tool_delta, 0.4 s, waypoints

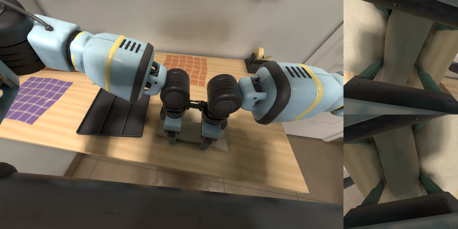R 118 412 198, 0 100 1, 18 -1 98, 92. L 11 414 220, 1 100 0, -18 0 -98, 94. Base. Head 5 55. Camera 430, 0 82 57, 100 0 0

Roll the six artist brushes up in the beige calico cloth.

R500492500502500499492 L500509500501501500492
